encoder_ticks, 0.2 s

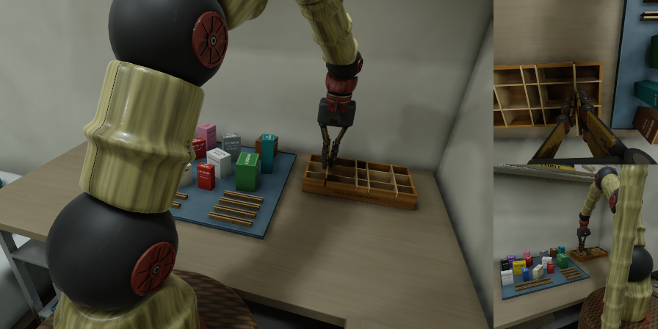R joints 29 28 26 73 1 50 -19, 628 -329 76, 5 -1 -100, 19 98 0, 3. Torso joints 143. Base. Camera -209 -159 515, 87 7 -49, 9 -100 1
2382,2363,2340,2884,2062,2620,1831,3,143,0,0,2048

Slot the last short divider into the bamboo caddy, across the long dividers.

2383,2360,2344,2889,2062,2614,1829,0,143,0,0,2048
